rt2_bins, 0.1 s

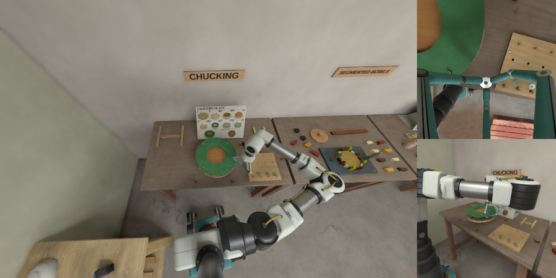R 393 -313 88, -1 0 -100, -41 -91 0, 19, tips 0 -15 166, 14 8 166, -14 8 166. Base. Head -10 58. Camera 87 -23 1007, 52 -9 -85, -17 -98 -1

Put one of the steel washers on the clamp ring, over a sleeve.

0 142 145 130 128 128 128 249 128 128 128 128 128 128 128 128 128 128 128 128 128 128
